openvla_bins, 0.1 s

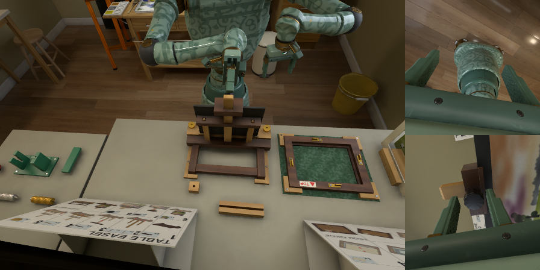R 79 -121 647, -11 90 -42, 3 43 90, 41. L 310 -262 918, 8 58 81, -99 15 -1, 97. Base. Camera 1584, -8 -58 -81

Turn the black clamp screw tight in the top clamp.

129 119 132 128 128 128 95 128 128 128 128 128 128 225 128 128 128
